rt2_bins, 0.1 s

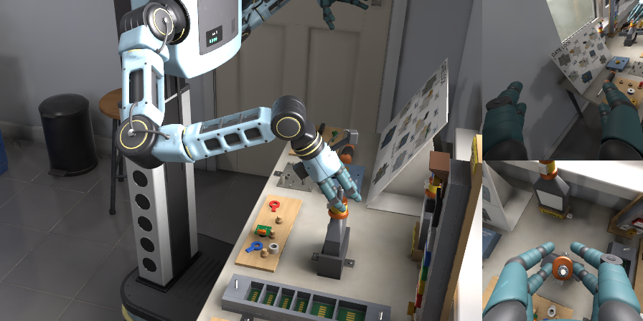R 569 -265 173, 49 30 -82, 53 -85 1, 22, tips 19 -19 132, 19 19 131, -19 21 132, -19 -22 132. L 286 498 323, 84 -40 -36, -52 -78 -35, 112, tips 19 66 131, 19 -66 131, -19 -66 131, -19 66 131. Base. Camera 854 -1223 834, -42 75 -51, 88 48 0

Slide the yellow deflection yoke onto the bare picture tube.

0 128 128 128 128 128 128 203 128 128 128 128 129 128 128 138 132 128 118 133 128 128 128 128 128 128 0 128 128 128 128 128 128 128 128 128 128 128 128 128 128 128
